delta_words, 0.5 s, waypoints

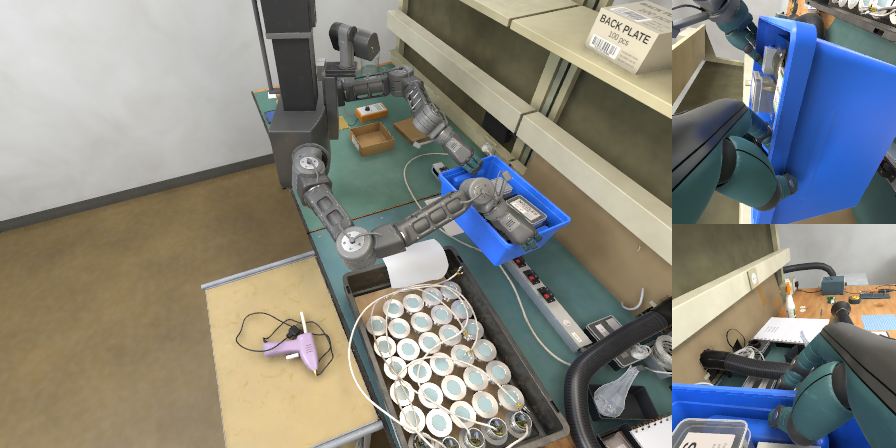R 512 812 642, 65 74 17, 33 -7 -94, 1, tips 16 37 123, 20 57 126, 3 49 122, -12 50 122. L 420 816 953, 69 72 12, -29 12 95, 4, tips 18 -46 122, 20 -71 124, 4 -57 126, -12 -57 120. Base. Camera 1921, -4 75 66, 100 5 0

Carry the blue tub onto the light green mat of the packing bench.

R up 4 near 3 tipaway 0 close 1t504543473i498465478m502489493r500500500 L right 1 up 2 tipaway 1 ccw 1 close 3t498462474i501527491m501522487r501506497 B360440553
